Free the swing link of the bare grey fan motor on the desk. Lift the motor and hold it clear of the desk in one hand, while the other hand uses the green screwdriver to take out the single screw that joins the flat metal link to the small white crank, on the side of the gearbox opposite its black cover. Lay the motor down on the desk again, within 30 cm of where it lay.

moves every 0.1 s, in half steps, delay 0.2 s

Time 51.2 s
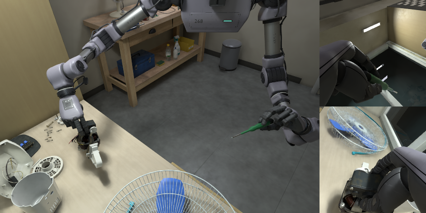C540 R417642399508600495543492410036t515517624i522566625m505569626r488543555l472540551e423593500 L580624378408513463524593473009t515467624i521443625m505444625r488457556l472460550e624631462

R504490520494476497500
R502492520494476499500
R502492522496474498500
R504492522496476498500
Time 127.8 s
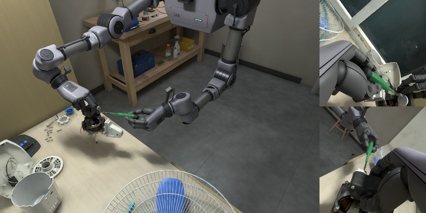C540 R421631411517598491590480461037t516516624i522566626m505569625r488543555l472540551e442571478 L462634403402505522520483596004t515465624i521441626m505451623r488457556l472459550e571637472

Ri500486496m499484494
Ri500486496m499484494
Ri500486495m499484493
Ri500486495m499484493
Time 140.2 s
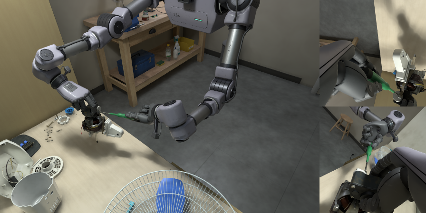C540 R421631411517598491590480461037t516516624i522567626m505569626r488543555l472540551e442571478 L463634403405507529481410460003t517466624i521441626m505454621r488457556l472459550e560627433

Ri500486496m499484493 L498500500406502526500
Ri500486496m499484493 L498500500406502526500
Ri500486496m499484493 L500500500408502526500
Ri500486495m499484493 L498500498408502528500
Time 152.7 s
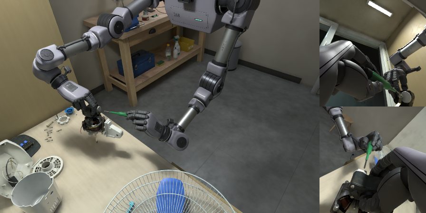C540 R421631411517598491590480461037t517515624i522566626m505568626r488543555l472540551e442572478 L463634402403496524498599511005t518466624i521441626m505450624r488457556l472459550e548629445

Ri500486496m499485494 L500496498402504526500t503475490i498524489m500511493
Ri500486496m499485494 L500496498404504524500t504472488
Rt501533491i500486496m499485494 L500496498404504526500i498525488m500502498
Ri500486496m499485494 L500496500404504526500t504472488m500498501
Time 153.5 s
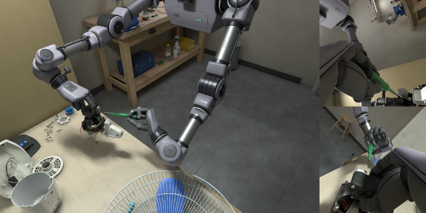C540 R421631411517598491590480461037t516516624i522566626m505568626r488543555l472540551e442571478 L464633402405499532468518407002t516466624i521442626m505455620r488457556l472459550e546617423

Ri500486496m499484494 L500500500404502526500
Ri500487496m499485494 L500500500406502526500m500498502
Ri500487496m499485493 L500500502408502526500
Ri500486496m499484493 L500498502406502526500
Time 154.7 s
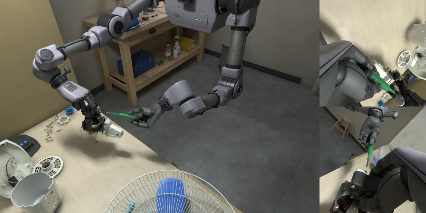C540 R421631411517598491590480461037t516516624i522566626m505568626r488543555l472540551e442571478 L464634403404509525505413549002t516465624i521442626m505454622r488457556l472459550e573635452

Ri500486496m499484493 L498502500431500520500
Ri500486496m499484494 L498502498451498514500
Ri500486496m499484494 L498502496461500513500
Ri500486496m499484494 L498502498461500513500t505473489m500496503
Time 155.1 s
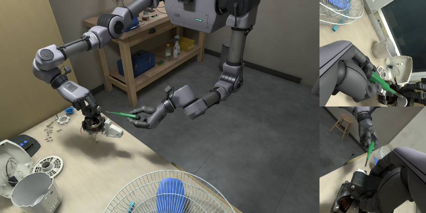C540 R421631411517598491590480461037t516516624i522566626m505568625r488543555l472540551e442571478 L464634403403507522517458589002t516465624i521442626m505454622r488457556l472459550e576637465

Ri500486495m499484493 L498502498469500511500
Ri500486495m499484493
Ri500486496m499484493 L498500498496498500500t504477491i498525488m500496502
Ri500486496m499484493 Lt504482494i498521491m500494503
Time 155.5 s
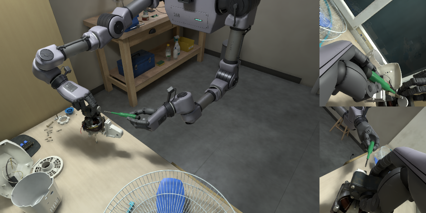C540 R421631411517598491590480461037t516516624i522566626m505569626r488543555l472540551e442571478 L464634402402504521520482596002t515465624i521441626m505453623r488457556l472459550e572637472

Ri500486496m499484493
Rt501533491i500486496m499484494
Ri500486496m499484494
Ri500486496m499484494
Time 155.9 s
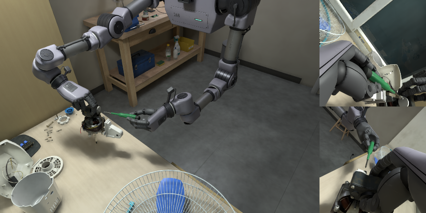C540 R421631411517598491590480461037t516516624i522566626m505568625r488543555l472540551e442571478 L464634402402505520519483597003t515465624i521441626m505452623r488457556l472459550e572637472

Rt502533491i500486496m499484493
Rt503533491i500486496m499484493
Ri500486495m499484493
Ri500486495m499484493
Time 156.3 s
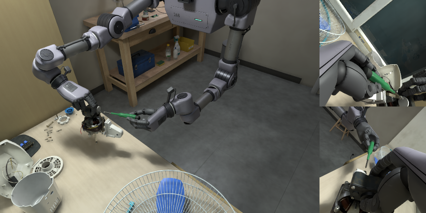C540 R421631411517598491590480461037t515516624i522566626m505569626r488543555l472540551e442571478 L464634402402505520519483597004t515465624i521441626m505452624r488457556l472459550e572637472

Ri500486496m499484493
Ri500486496m499484493
Ri500486496m499484493
Ri500486496m499484493
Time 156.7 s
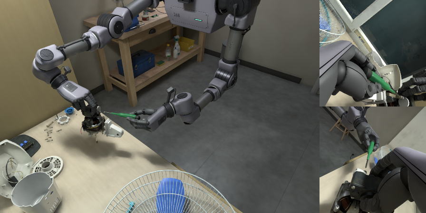C540 R421631411517598491590480461037t515516624i522566626m505569626r488543555l472540551e442571478 L464634402402505520519483597004t515465624i521441626m505452624r488457556l472459550e572637472

Ri500486495m499484493
Ri500486495m499484493 L498500500
Ri500486496m499484493 L494500502500496500500
Rt503533491i500486496m499484493 L492498503500494500500
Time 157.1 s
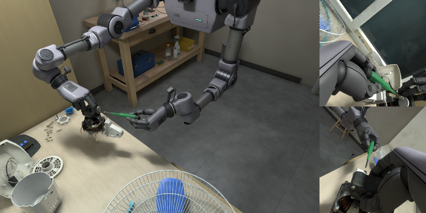C540 R421631411517598491590480461037t515516624i522566626m505569626r488543555l472540551e442571478 L464634402402505520519483597004t515465624i521441626m505452624r488457556l472459550e572637472

Ri500486496m499484493 L492498501
Ri500486496m499484493
Ri500486495m499484493
Ri500486495m499484493
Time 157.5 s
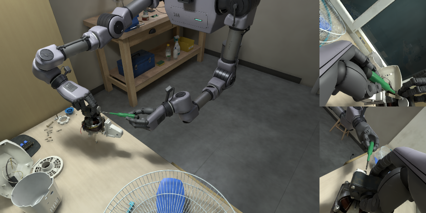C540 R421631411517598491590480461037t515516624i522566626m505569625r488543555l472540551e442571478 L463634403402505517516483597004t515465624i521441626m505452624r488457556l472459550e571637474

Ri500486496m499484493 L498500500
Ri500486496m499484493
Ri500486496m499484493
Ri500486496m499484493
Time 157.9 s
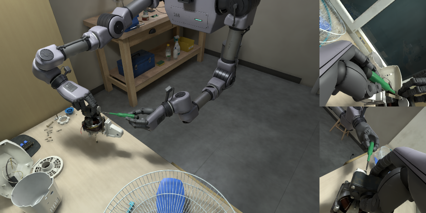C540 R421631411517598491590480461037t516516624i522566626m505569625r488543555l472540551e442571478 L462634403402505517516483597004t515465624i521441626m505452624r488457556l472459550e571637474

Ri500486496m499484494
Ri500486495m499484493
Ri500486495m499484493
Ri500486496m499484493 L500500500
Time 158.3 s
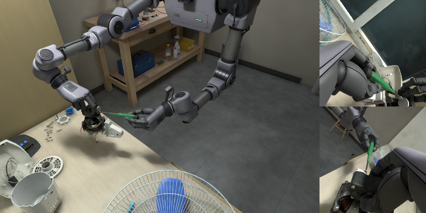C540 R421631411517598491590480461037t516516624i522566626m505569626r488543555l472540551e442571478 L462634403402505517516483597004t515465624i521441626m505452624r488457556l472459550e571637474

Ri500486496m499484493 L500500502
Ri500486496m499484493
Ri500486495m499484493
Ri500486496m499484494 L496498498
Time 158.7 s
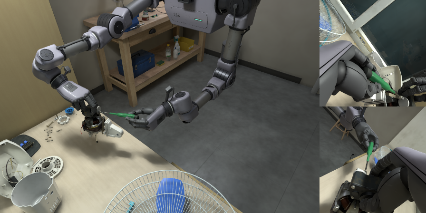C540 R421631411517598491590480461037t516516624i522566626m505569625r488543555l472540551e442571478 L463634403402505517516483597004t515465624i521441626m505452624r488457556l472459550e571637474

Ri500486496m499484493 L494498500
Ri500486496m499484493 L492500501
Ri500486495m499484493 L492500501
Ri500486495m499484493 L492500501
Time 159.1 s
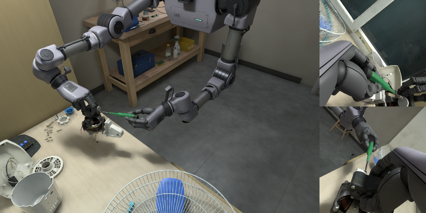C540 R421631411517598491590480461037t516516624i522566626m505569625r488543555l472540551e442571478 L462634403402505517516483597004t515465624i521441626m505452624r488457556l472459550e570637474

Ri500486496m499484494 L490500501
Ri500487496m499485494 L488500501t505480492i498522490m500496501
Ri500487496m499485494 L488500503t505477491i498524489m500498501
Rt504534491i500488496m499485494 L488498503512500497500t505475489i498526488m500499500
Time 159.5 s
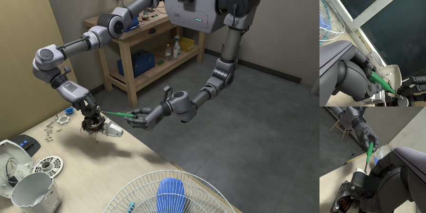C540 R420631411517598491590481461037t515515624i522565625m505568625r488543555l472540551e442571478 L461634403402505517516483597004t515465624i521441626m505452624r488457556l472459550e568637475

Ri500489497m499485494 L492498503528500494500t505474489i498527487m500500501
Rt506535491i500490497m499486494 L494498500535500491500
Ri500490497m499486494 L496498500541500489500
Rt507535491i500490497m499486494 L494498500553500486500
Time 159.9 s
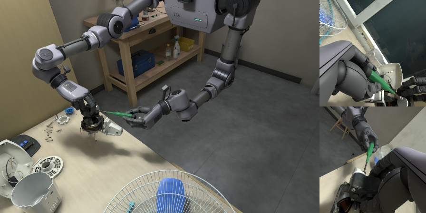C540 R420631411517598491590481461037t513514624i522564625m505567625r488543555l472540551e442571478 L460634404402505518516470594003t515464624i521441627m505452624r488457556l472459550e571637471

Ri500490497m499486494 L494498499565500481500
Ri500490497m499486494 L496496496569498480500
Ri500490497m499487494 L496496498569498480500
Ri500490497m499487494 L494496500569500480500t509475489i498526488m500501499
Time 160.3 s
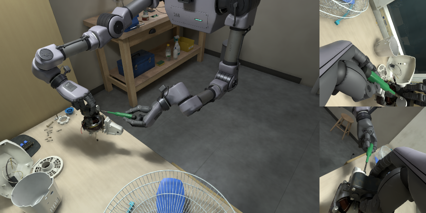C540 R420631411517598491590481461037t515513624i522564625m505567625r488543555l472540551e442571478 L460634404402508520509433573003t513464624i521441626m505451624r488457556l472459550e570636460

Ri500490497m499487494 L494496500571500480500
Ri500490497m499487494 L494496500571500480500
Ri500490497m499487494 L494496499571500480500
Ri500490497m499487494 L494496499571500480500
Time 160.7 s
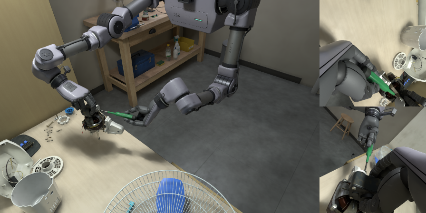C540 R420631411517598491590481461037t516513624i522564625m505567625r488543555l472540551e442571478 L460634404403511524497405530003t512463623i521441626m505450624r488457556l472459550e564633446

Ri500490497m499487494 L494496499571500482500t511475489i498525488m500501500
Ri500490497m499487494 L494496500571500482500
Ri500490497m499487494 L494496500571500480500
Ri500490497m499487494 L492496499571500480500
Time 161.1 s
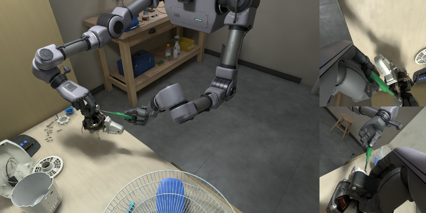C540 R420631411517598491590481461037t516513624i522564625m505567625r488543555l472540551e442571478 L460634404405511529483404479003t512463623i521441626m505450624r488457556l472459550e558628435

Rt504535491i500490497m499487494 L492496499571500482500
Ri500490497m499487494 L494496499569500482500t512475489i498526488
Ri500490497m499487494 L494496499571500480500
Ri500490497m499487495 L492498499571498482500
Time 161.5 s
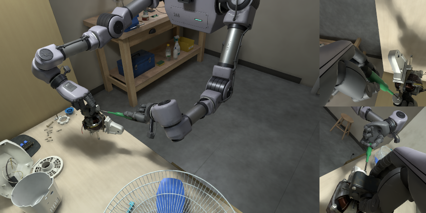C540 R420631411517598491590481461037t516513624i522564625m505567625r488543555l472540551e442571478 L460634404406508533471431434003t513463623i521441626m505451624r488457556l472459550e551622427

Ri500490497m499487495 L492498499571498482500
Ri500490497m499487494 L494498500569498480500
Ri500490497m499487494 L492498501571498480500m500499501
Ri500490497m499487494 L492498499571498482500
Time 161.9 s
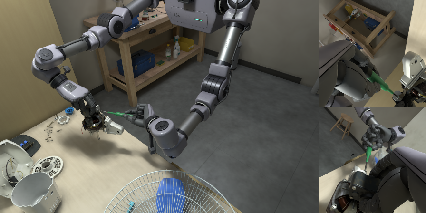C540 R420631411517598491590481461037t516513624i522564625m505567625r488543555l472540551e442571478 L460633404407503536464478409003t514464624i521441626m505451624r488457556l472459550e545617423

Ri500490497m499487494 L492500499569498482500
Ri500490497m499487494 L492500501571498482500
Ri500490497m499487494 L494500500571498482500
Ri500490497m499487494 L494500500571498480500
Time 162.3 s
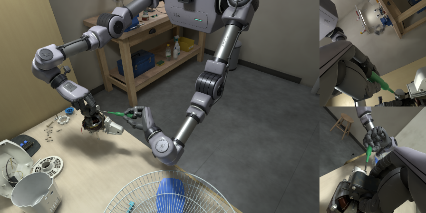C540 R420631411517598491590481461037t516513624i522564625m505567625r488543555l472540551e442571478 L460633403406498535466531411003t514464624i521441626m505451624r488457556l472459550e539612421

Rt503535491i500490497m499487494 L492500501571498480500
Ri500490497m499487494 L492500501571498480500
Ri500490497m499487494 L492502501569498480500
Ri500490497m499487494 L494502500571498482500
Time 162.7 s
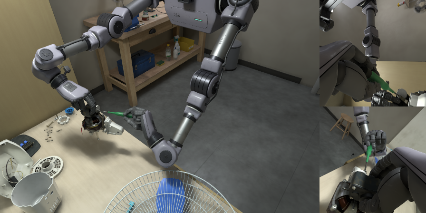C540 R420631411517598491590481461037t515513624i522564625m505567625r488543555l472540551e442571478 L460633403406494532475575439003t514464624i521441626m505451624r488457556l472459550e536613424

Rt505535491i500490497m499487494 L494502500573496482500
Ri500490497m499487494 L494502502573496480500
Ri500490497m499487494 L494502502571498480500
Ri500490497m499487494 L494500502571498482500
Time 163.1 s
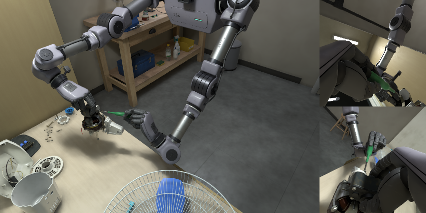C540 R420631411517598491590481461037t515513624i522564625m505567625r488543555l472540551e442571478 L460633403404493528488598486003t514464624i521441626m505451624r488457556l472459550e542625440

Ri500490497m499487494 L494500500567496482500
Ri500490497m499487494 L496500502539496491500
Ri500490497m499487494 Lt511474488
Ri500490497m499487494
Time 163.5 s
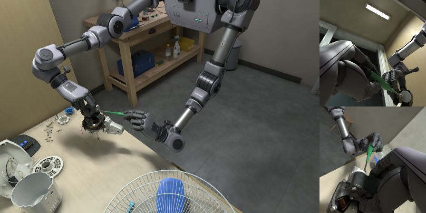C540 R420631411517598491590481461037t515514624i522564625m505567625r488543555l472540551e442571478 L460634403403493523501595532003t514464624i521441626m505451624r488457556l472459550e549632455

Ri500490497m499487494
Ri500490497m499487494
Ri500490497m499487494
Ri500490497m499487494 L498500498
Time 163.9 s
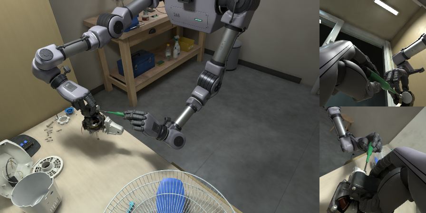C540 R420631411517598491590481461037t515514624i522564625m505567625r488543555l472540551e442571478 L460634403403493522501594534003t515464624i522441626m505451624r488457556l472459550e549632455

Ri500490497m499487494 L504500498
Rt504535491i500489497m499487494 L510500497
Rt504536490i500489496m499487494 L512498495492500501500
Rt503534491i500487496m499486494 L512498495457502512500t504480492i498525488m500507494
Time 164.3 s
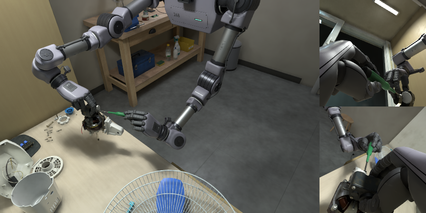C540 R421631411517598491590481461037t516514624i522565626m505567625r488543555l472540551e442571478 L461634403403493522501594534003t518464624i522440627m505451624r488457556l472459550e550632455

Rt502534491i500486496m499485494 L509496493421502521500t499488496i498520492m500504496r500499499
Ri500486496m499485494 L505494492406502526500t496490497i499518493m500500499
Ri500486496m499485494 L502496496402504526500t498485495m500498501
Ri500486496m499485494 L500496498404504526500t500480493i498518493m500501500r500500501
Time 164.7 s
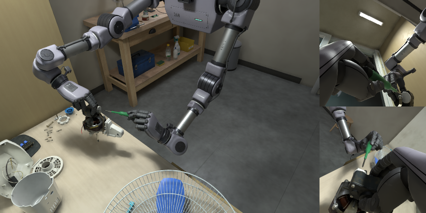C540 R421631411517598491590480461037t517516624i522566626m505568625r488543555l472540551e442572478 L463634402404493526491599495003t520467624i521441626m505455620r488457555l472459550e545626439

Ri500486496m499485494 L502496498406504526500t503477491i498519492m500503498
Rt501533491i500486496m499485494 L502496500402504526500t504474490i498521491m500504498
Ri500486496m499485494 L500496500404504526500t504472488i498523490m500505497
Ri500486496m499485494 L500496500404502526500
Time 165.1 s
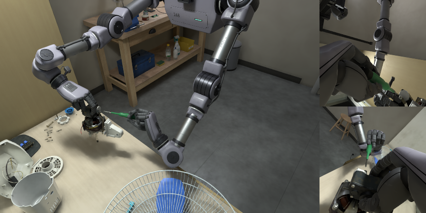C540 R421631411517598491590480461037t517516624i522566626m505568625r488543555l472540551e442572478 L464633402405494532473568432003t516466624i521442626m505455620r488457556l472459550e540614423

Ri500486495m499485493 L500498500404502526500i498524489m500502499
Ri500486495m499485493 L500498502404502524500
Ri500486496m499485494 L500498500404502524500
Ri500486496m499485494 L500500500406502526500
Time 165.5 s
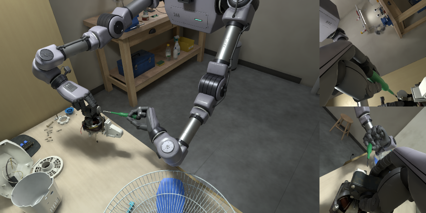C540 R421631411517598491590480461037t516516624i522566626m505568625r488543555l472540551e442571478 L464633403406501535465499406001t516465624i521441627m505458619r488457556l472459550e547618423

Ri500486496m499485494 L502500502408504526500
Ri500486496m499484494 L500498502406502526500
Ri500486496m499485494 L500498502406502526500
Ri500486496m499484494 L500500502406502526500
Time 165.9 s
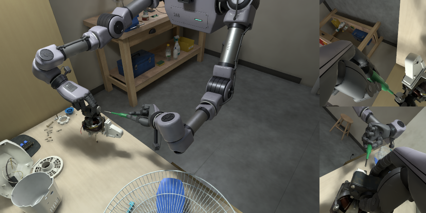C540 R421631411517598491590480461037t516516624i522566626m505568625r488543555l472540551e442571478 L464634403406508534471431434000t516465624i521441627m505457619r488457556l472459550e556624428

Ri500486496m499484494 L498500500408502526500t504474489i498525488m500501500
Ri500486495m499484493 L498500500406502526500
Rt501533491i500486495m499484493 L500500500406502526500
Ri500486495m499484493 L500500500406502528500
